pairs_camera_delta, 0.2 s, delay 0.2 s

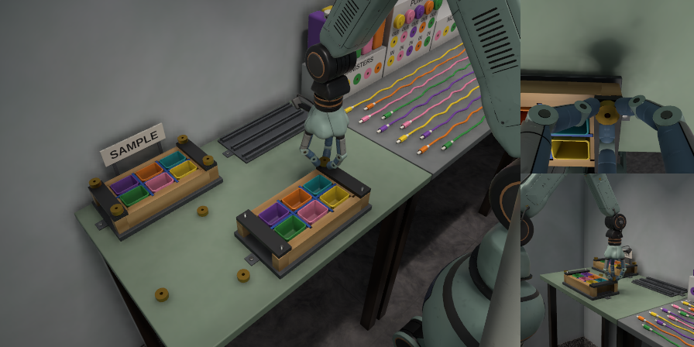R 148 -32 973, 6 74 67, 98 -18 12, 18, tips 0 -17 145, 15 9 146, -15 8 146. Base. Camera 1496, -5 -74 -67

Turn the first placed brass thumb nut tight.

position x=+0 y=-1 z=-1 rotation rx=+2.8 ry=+35.4 rz=+31.8 grip=-14 thumb thumb_x=+0 thumb_y=+16 thumb_z=-8 index index_x=-22 index_y=-12 index_z=-13 middle middle_x=+22 middle_y=-13 middle_z=-14 | base forward=+0 left=+0 turn_left=+0.0
